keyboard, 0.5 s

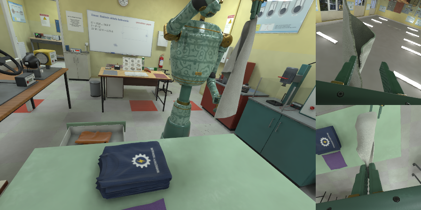R 445 -162 791, 5 98 -17, 97 0 26, 5. L 505 320 864, -15 -25 -96, 99 0 -16, 48. Base. Camera 1459, 5 41 91, 99 -13 0

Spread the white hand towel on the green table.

R> z2 L> a2 f14 s9 k9 e1 j1 x3
